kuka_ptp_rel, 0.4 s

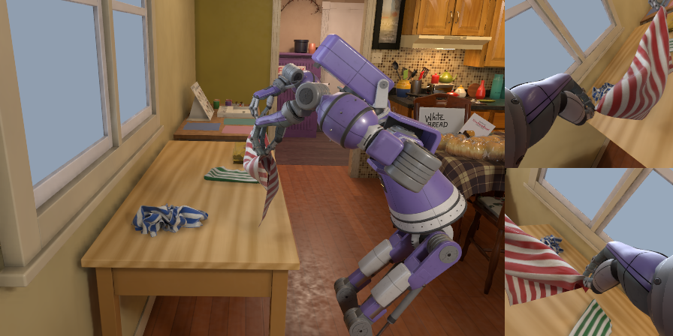R joints 105 81 -41 121 86 -77 25, 471 -294 1139, 19 5 -98, 94 27 20, 0, tips 15 44 122, 22 57 125, 4 56 124, -13 53 122. L joints 137 80 -77 118 102 -67 8, 465 250 1143, 17 -12 -98, -81 55 -21, 0, tips 15 -45 122, 21 -57 125, 4 -52 123, -13 -51 121. Torso joints 389. Base. Camera 517 1385 1450, -1 -95 -30, -100 1 2

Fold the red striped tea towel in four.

R: PTP_REL {A1 -0.02, A2 0.02, A3 0.07, A4 0.00, A5 0.04, A6 -0.04, A7 -0.02}
L: PTP_REL {A1 -0.06, A2 0.06, A3 0.03, A4 0.05, A5 0.00, A6 0.02, A7 -0.01}
L: GRIP(0.1)
